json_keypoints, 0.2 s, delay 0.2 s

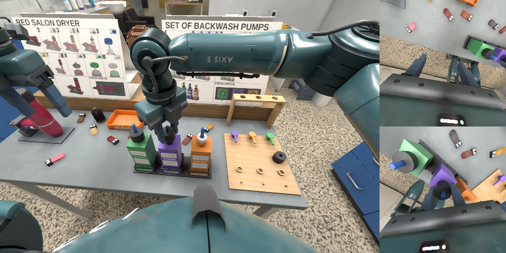R 363 89 167, 1 -1 -100, 79 -61 1, 36. L 331 351 257, 1 0 -100, 6 -100 0, 76. Base. Head 5 46. Camera 109 7 464, 69 6 -72, 9 -100 0
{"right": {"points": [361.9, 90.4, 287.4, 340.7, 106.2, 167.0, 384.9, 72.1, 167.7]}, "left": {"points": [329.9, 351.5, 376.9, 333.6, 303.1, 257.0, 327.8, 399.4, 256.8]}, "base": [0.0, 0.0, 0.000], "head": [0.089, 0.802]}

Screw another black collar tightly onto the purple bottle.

{"right": {"points": [362.8, 90.8, 284.4, 353.3, 106.2, 164.1, 374.4, 72.4, 164.7]}, "left": {"points": [330.5, 351.6, 376.6, 334.1, 303.3, 256.7, 328.2, 399.5, 256.5]}, "base": [-0.2, -0.2, 0.000]}
